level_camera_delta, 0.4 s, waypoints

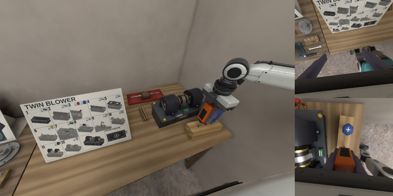R 291 406 308, -1 100 0, 24 0 -97, 42. L -375 175 88, 0 100 0, 97 0 25, 128. Base. Camera 562, 0 67 74, 100 0 0

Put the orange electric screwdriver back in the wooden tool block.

R500520499500499500534 L500499500 B500500500
